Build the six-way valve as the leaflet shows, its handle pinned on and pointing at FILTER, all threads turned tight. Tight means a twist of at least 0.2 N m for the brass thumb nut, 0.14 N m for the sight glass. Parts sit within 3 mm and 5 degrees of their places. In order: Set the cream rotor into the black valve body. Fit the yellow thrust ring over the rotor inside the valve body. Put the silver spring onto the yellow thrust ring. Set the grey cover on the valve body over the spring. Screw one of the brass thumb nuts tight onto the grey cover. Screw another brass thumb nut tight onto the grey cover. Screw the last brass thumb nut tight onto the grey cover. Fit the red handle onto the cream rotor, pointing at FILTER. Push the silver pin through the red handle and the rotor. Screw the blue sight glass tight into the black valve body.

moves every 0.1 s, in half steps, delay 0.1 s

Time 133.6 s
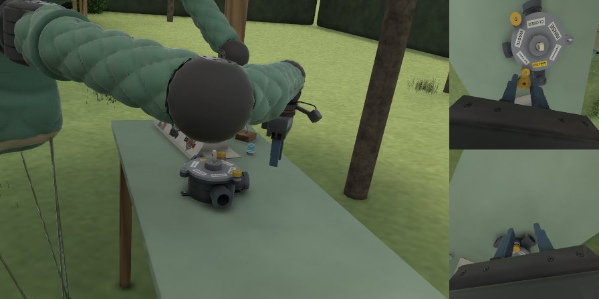C521 R541607512500600500470500405039e494537396 L504605558500600500401500512026e438487647

L399504422500510500500e515490462
L403518427498510501500e521498455
L422540441498510501500
L445554460500510500500
L469550478
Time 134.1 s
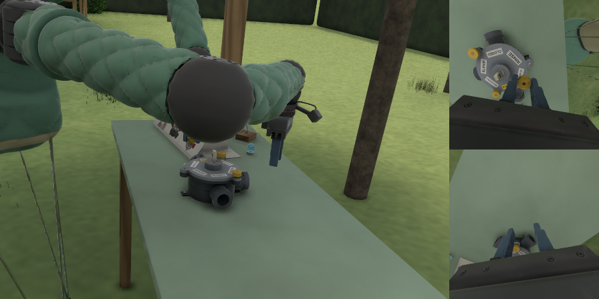C521 R541607512500600500470500405039e494537397 L483613541500600500402500521026e442486638

L485534491
L493516499498502501500
hold
L498496501500500500500
hold
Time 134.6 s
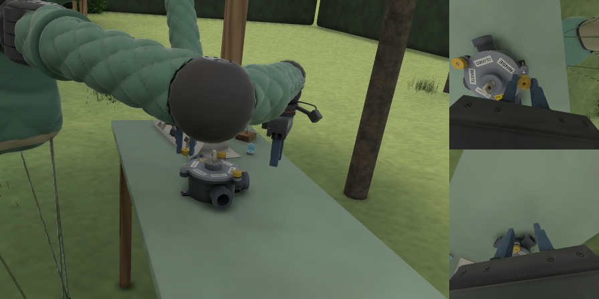C521 R541607513500600500470500405039e494537396 L481618540500600499403500522026e443489636

L498498501
L498502501
L498508501
L498516501502500499500
L497520499
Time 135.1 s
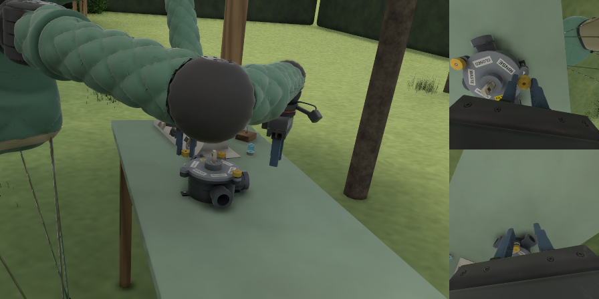C521 R541607513500600500470500405039e494537396 L482620540500600500403500522026e444490636

L497520499
L497518499e511520489
L497516499
L497512499
L496512502
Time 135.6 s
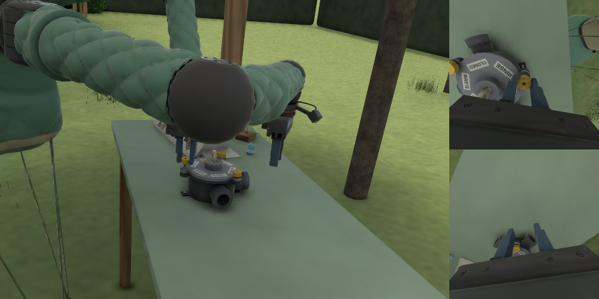C521 R541607513500600500470500405039e494537396 L482625540500600501403500522026e446492633

L498514501
L498508501
L498504501
hold
hold
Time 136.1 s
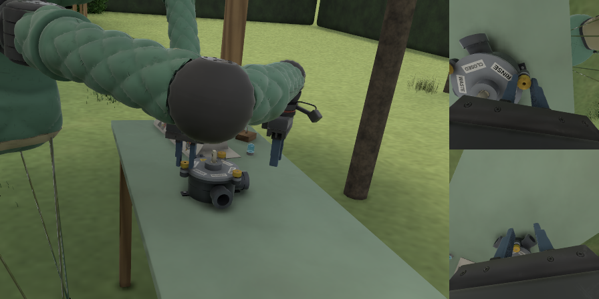C521 R541607513500600500470500405039e494537396 L482627540500600500403500522026e447494633

hold
L498498501
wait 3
L498498501500544500500
L497500499500588500500e506534515
L497500499500610500500
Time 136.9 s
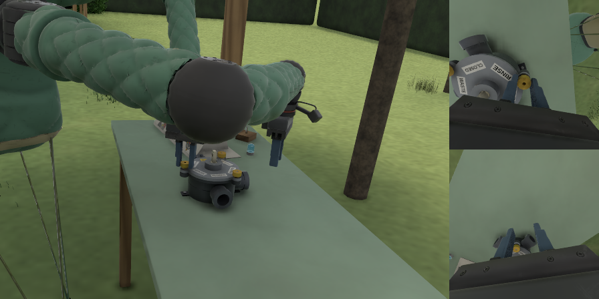C521 R541607512500600500470500405039e494538396 L482627540500600501409500541026e447496635

L497500499500612500500e506536515
L497500499498610501500
L497500499498612501500e505536513
L497500499500610500500
L497500499500610500500
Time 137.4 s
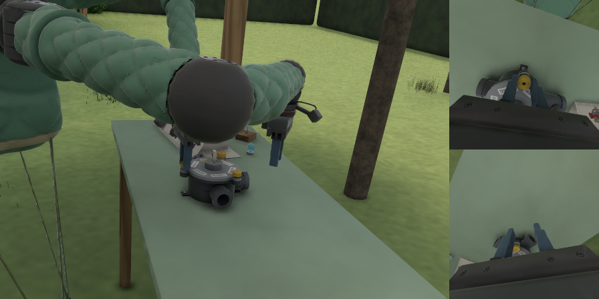C521 R541607513500600500470500405039e494537396 L482627540500600500485500599026e447502639

L497500499498610501500e505536511
L497500499498612501500
L497500499500612500500e505530507
L497500499500610500500
L497500499500610500500e504528505
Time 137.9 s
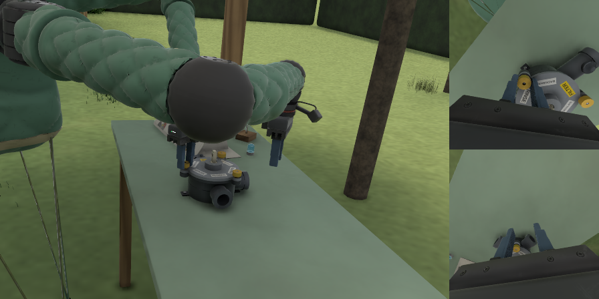C521 R541607513500600500470500405039e494537396 L482627540500600500574500567026e447508643

L497500499500610500500
L497500499501612502500e504522500
L497500499501610502500
L497500499501610502500e504522500
L498500501498610501500
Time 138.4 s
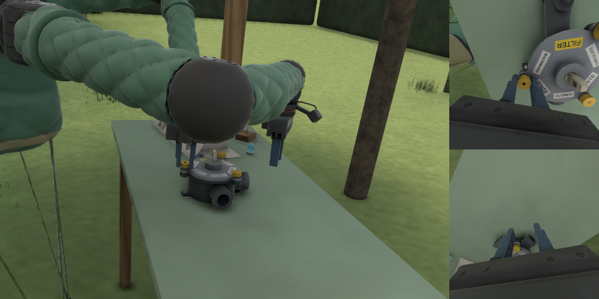C521 R541607513500600500470500405039e494538396 L482628540500600501597500475026e447511644

L497500499498612501500e503522503
L498500501501612502500
L497500499500612500500e505516496
L497500499500612500500
L497500499500610500500
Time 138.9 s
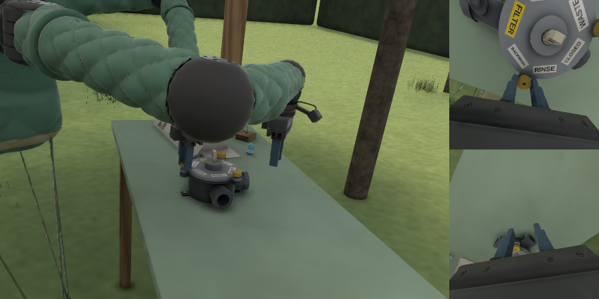C521 R541607513500600500470500405039e494538396 L482628540500600501531501405026e447513646

L498500501500610500500e504518498
L498500501500610500500
L498498501500610500500
L498500501501610502500e504518498
L498500501501596502510
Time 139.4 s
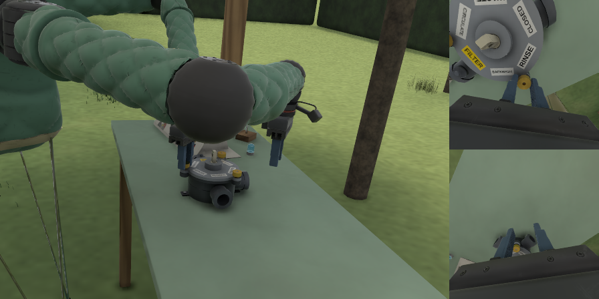C521 R541607512500600500470500405039e494538396 L482628540500600500438501422026e446516647

L497500499500520500500e505508491
L497500499500438500500
L498498501500396500500e504502494
L498496501500386500500
L496496502502386499500e504498490
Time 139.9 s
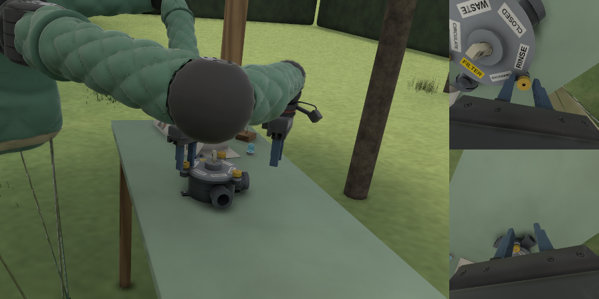C521 R541607513500600500470500405039e494537396 L482628540500600501457500410036e447515647

L496498500502386499500
L497496499499386498500e504502490
L497496499499386498500
L496498502500386500500e504498490
L496498500500388500500
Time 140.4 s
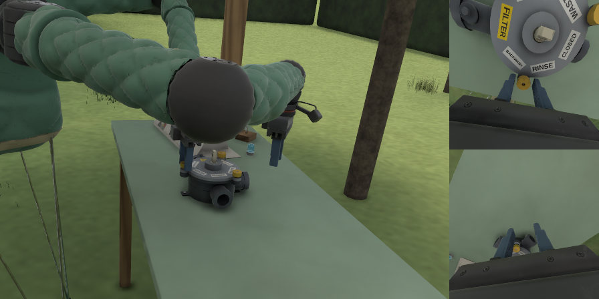C521 R541607513500600500470500405039e494537396 L482628540500600500555501417036e447513645

L497496499502388499500
L497496499502388499500e504498490
L498496501500384500500
L496496502499386498500e503498492
L496498502500384500500e504496490
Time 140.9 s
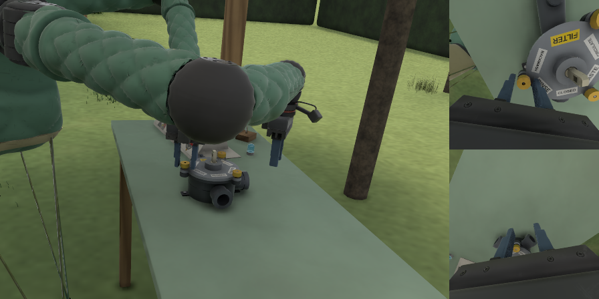C521 R541607512500600500470500405039e494538396 L482628540499600500600501504036e447510644

L496498502500386500500
L498498501500386500500e505496485
L498496501502388499500
L497496499502388499500e505494485
L496498500499388498500e505494485
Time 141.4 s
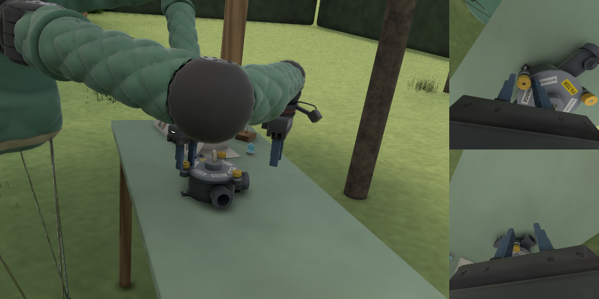C521 R541607513500600500470500405039e494538396 L482628540499600501548500588036e447506641

L497498499499388498500
L498496501500384500500e505494485
L496498502500386500500e505492481
L498496501500386500500
L497496499499388498500e504488479
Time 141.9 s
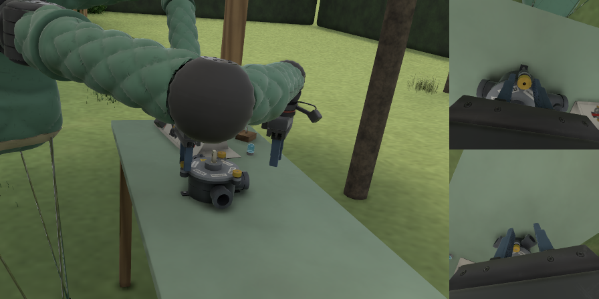C521 R541607513500600500470500405039e494537396 L482628540500600500450500587036e447501638

L498496501501384497500
L496498502502386499500e505484474
L496498502500396500500e505486474
L498496501499430498500
hold
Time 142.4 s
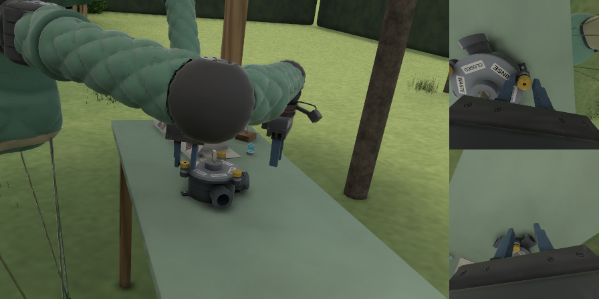C521 R541607513500600500470500405039e494537396 L482628540500600501400500507036e447494633

L496498502500496500500
hold
L498498501500508500481
L497498499500546500500
L497498499500588500500e506536515
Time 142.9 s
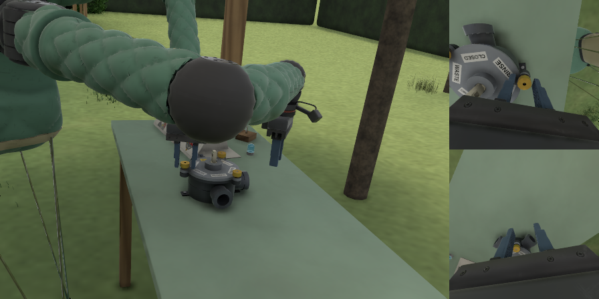C521 R541607513500600500470500405039e494537397 L482628540500600501400500508026e447495634

L498498501500610500500
L497498499500616500500e505538517
L497498499500614500500
L497498499500612500500e505534513
L497498499501614502500
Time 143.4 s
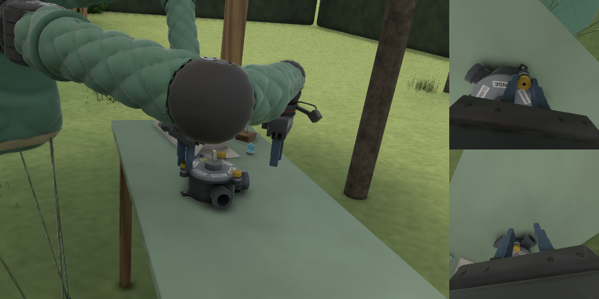C521 R541607513500600500470500405039e494537396 L482628540500600500451500587025e447502639

L497498499501614502500e506532509
L498498501500614500500
L498498501500614500500e504526505
L498498501500614500500
L497498499500616500500e504526505
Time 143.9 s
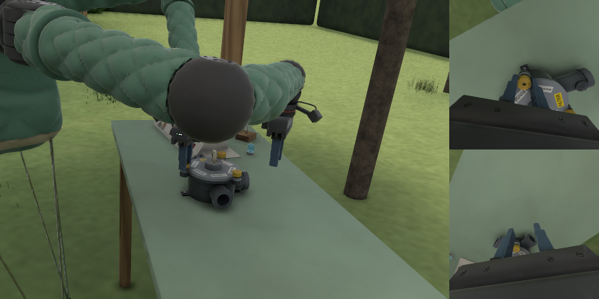C521 R541607512500600500470500405039e494537396 L482628540500600501549499587025e447507642

L498498501500614500500
L498498501500614500500e504522500
L498498501500614500500
L498498501502612499500e504522500
L498498501502612499500
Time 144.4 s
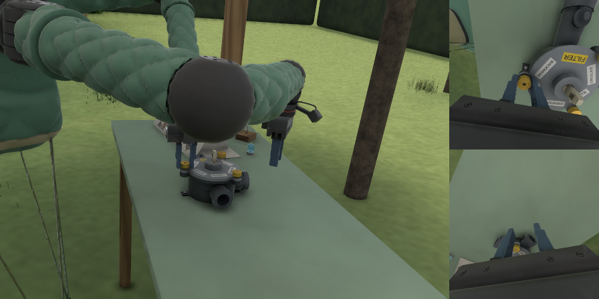C521 R541607513500600500470500405039e494537396 L482628540500600500600500502025e447510644

L498498501500614500500e504520498
L498498501500616500500
L498498501500614500500e504518498
L498498501500612500500
L498498501502616499500e505516496
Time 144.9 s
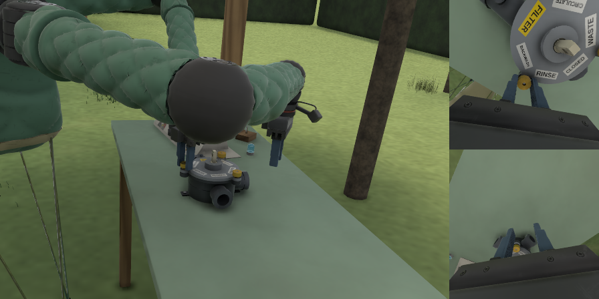C521 R541607513500600500470500405039e494537396 L482628540500600500553500415025e446513646

L498498501502612499500
L497498499502614499500e505516496
L498498501502612499500
L498498501502614499500e504510494
L498498501500614500500
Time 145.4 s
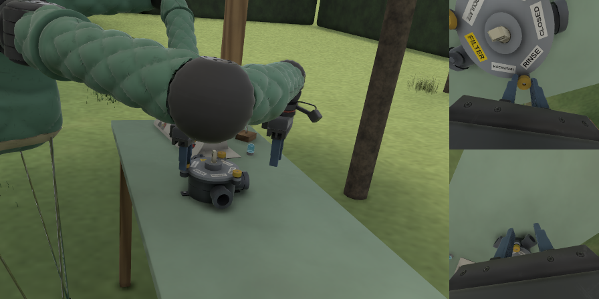C521 R541607513500600500470500405039e494538396 L482628540500600500455500411025e446515647

L498498501502600499510
L498496501502522499500e506508489
L497496499500440500500
L497498499500396500500e505502491
L498498501500388500500
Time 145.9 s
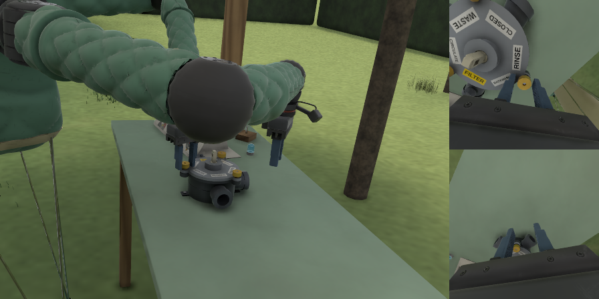C521 R541607513500600500470500405039e494537396 L482628540500600500438500421035e446516647

L498496501499386498500e503498492
L496498500499384498500
L496498500502386499500e506498487
L496498500500386500500
L498496501500386500500e504498490
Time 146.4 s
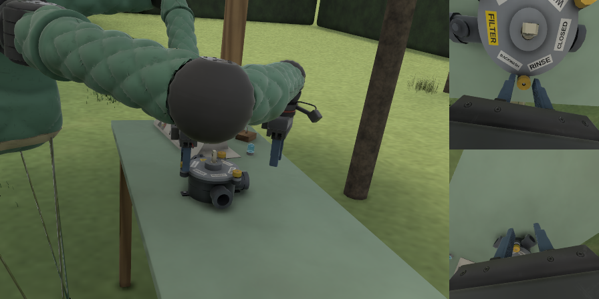C521 R541607513500600500470500405039e494538396 L482628540500600501535501406035e447513646

L498496501500386500500
L497496499499386498500e506498487
L496498500499384498500
L498496501500384500500e504498490
L496498502500386500500
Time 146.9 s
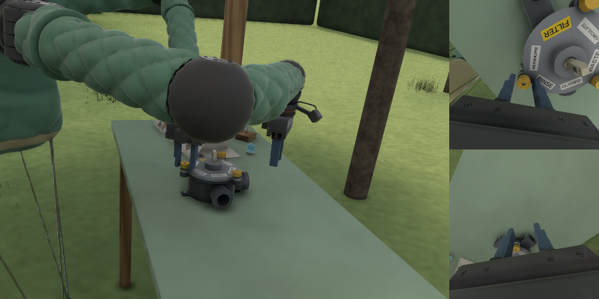C521 R541607513500600500470500405039e494537396 L482628540500600500598500482035e447511644

L498496501500386500500e505496485
L496498502500384500500
L498498501500386500500e506498487
L497498499499386498500
L497496499499386498500e505494485
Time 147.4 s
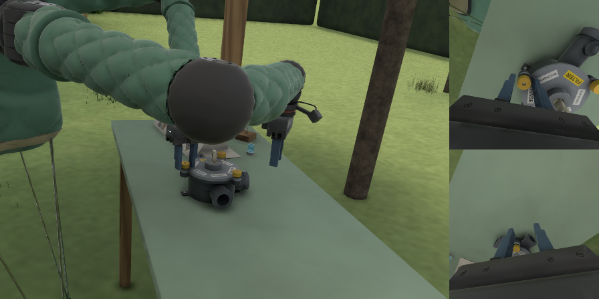C521 R541607513500600500470500405039e494537396 L482628540500600501566500575035e447507642

L496496502500386500500
L496496502500386500500e505496485
L496498502500386500500e505490481
L497498499499384498500
L497496499499384498500
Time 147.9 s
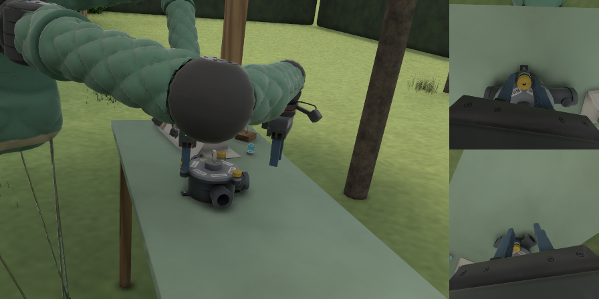C521 R541607513500600500470500405039e494537396 L482628540500600501469499595035e447502639

L497496499500386500500e504490483
L496496502500386500500
L498496501500386500500e504484477
L496498502499394498500
L498498501499432498500
